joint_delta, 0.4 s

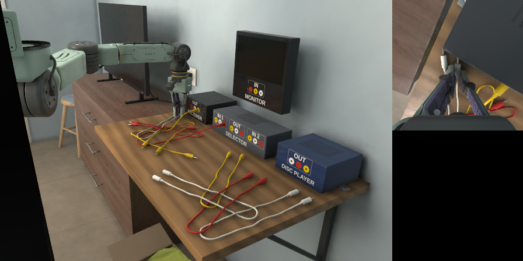R joints -59 93 93 66 -95 -88 -34, 803 280 23, 0 0 -100, 45 -89 0, 11. Torso joints 618. Base. Camera 148 -783 458, 53 76 -38, 83 -56 2

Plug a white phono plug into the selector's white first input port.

R483534444528435465558490
